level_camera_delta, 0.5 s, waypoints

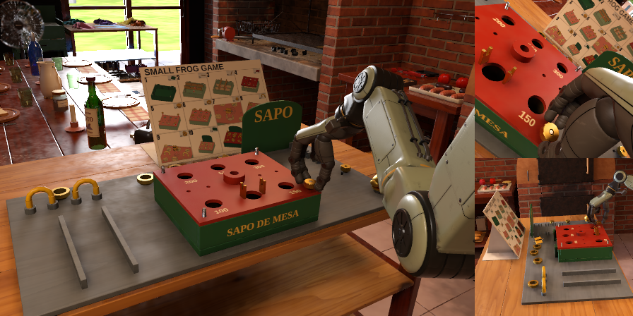R 177 409 845, 1 100 1, -57 0 82, 30, tips 19 32 149, 31 81 150, 8 80 150, -13 48 79. Base. Camera 522, 1 39 92, 100 -3 0

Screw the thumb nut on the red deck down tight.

R500501501499413501499t500499500i500499500m500500500r500500500 B500500500
